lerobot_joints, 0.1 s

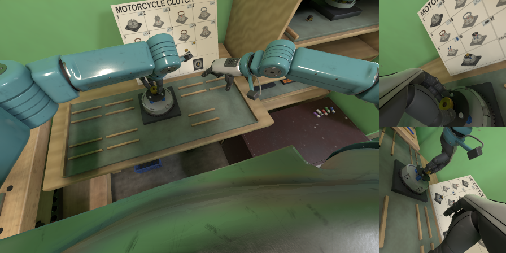R joints 45 69 -54 124 49 -41 11, 469 -232 125, 32 1 -95, 67 70 23, 64, tips 15 -7 124, 15 100 125, 7 44 74. L joints 85 2 -93 84 47 -102 114, 510 -4 118, 0 0 -100, -83 -56 0, 23, tips 17 -28 124, 24 -66 125, 6 -67 125. Torso joints 355. Base. Camera 113 -19 532, 44 -14 -89, -29 -96 0
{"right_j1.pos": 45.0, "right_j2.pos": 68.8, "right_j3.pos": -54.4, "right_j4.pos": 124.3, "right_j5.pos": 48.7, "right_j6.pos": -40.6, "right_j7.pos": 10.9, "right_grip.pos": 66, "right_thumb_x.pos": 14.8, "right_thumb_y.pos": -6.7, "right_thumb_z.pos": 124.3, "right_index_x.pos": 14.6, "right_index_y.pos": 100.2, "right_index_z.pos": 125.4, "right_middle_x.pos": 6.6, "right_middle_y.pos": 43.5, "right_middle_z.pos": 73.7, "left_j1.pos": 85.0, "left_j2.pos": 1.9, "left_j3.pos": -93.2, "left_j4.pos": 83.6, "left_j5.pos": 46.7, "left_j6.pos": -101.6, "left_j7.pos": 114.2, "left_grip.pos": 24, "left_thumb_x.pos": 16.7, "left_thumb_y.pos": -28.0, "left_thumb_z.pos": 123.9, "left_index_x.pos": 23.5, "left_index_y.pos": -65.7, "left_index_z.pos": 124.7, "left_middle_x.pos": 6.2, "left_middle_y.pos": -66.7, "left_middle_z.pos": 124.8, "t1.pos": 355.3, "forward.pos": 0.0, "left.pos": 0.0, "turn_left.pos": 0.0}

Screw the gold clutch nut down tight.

{"right_j1.pos": 45.0, "right_j2.pos": 68.7, "right_j3.pos": -54.4, "right_j4.pos": 124.3, "right_j5.pos": 48.6, "right_j6.pos": -40.7, "right_j7.pos": 10.9, "right_grip.pos": 66, "right_thumb_x.pos": 14.8, "right_thumb_y.pos": -6.6, "right_thumb_z.pos": 124.3, "right_index_x.pos": 14.6, "right_index_y.pos": 100.3, "right_index_z.pos": 125.7, "right_middle_x.pos": 6.7, "right_middle_y.pos": 43.4, "right_middle_z.pos": 72.9, "left_j1.pos": 86.5, "left_j2.pos": 11.9, "left_j3.pos": -95.1, "left_j4.pos": 95.5, "left_j5.pos": 43.6, "left_j6.pos": -85.5, "left_j7.pos": 94.1, "left_grip.pos": 8, "left_thumb_x.pos": 16.2, "left_thumb_y.pos": -44.4, "left_thumb_z.pos": 118.9, "left_index_x.pos": 22.8, "left_index_y.pos": -60.9, "left_index_z.pos": 122.9, "left_middle_x.pos": 6.3, "left_middle_y.pos": -60.5, "left_middle_z.pos": 122.1, "t1.pos": 355.2, "forward.pos": -0.1, "left.pos": 0.3, "turn_left.pos": 0.0}
